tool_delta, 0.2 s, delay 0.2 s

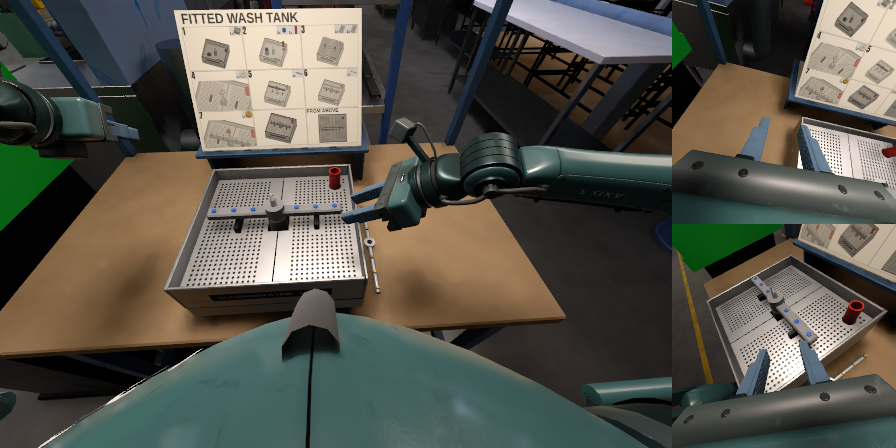R 32 315 303, -72 63 28, 36 0 93, 42. L -370 222 383, -7 63 77, 100 1 9, 40. Base. Head -4 50. Camera 531, 0 76 64, 100 0 0

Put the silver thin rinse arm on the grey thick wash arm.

R486519496493500506500 L500500500 B500500500 E500499
